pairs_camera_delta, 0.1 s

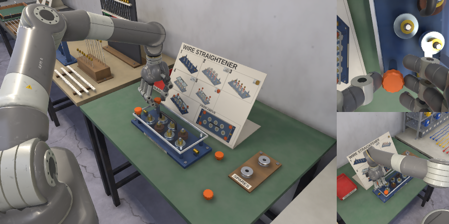R -47 -58 1134, 4 80 60, -87 32 -38, 29, tips 0 -27 176, 30 22 178, 0 25 179, -30 21 178. Base. Camera 725, -4 -80 -60

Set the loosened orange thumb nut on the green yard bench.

position x=+0 y=+0 z=+0 rotation rx=-0.1 ry=-1.2 rz=-0.9 grip=-16 thumb thumb_x=+0 thumb_y=+10 thumb_z=-4 index index_x=+0 index_y=-2 index_z=-1 middle middle_x=+0 middle_y=-6 middle_z=-2 ring ring_x=+0 ring_y=-2 ring_z=-1
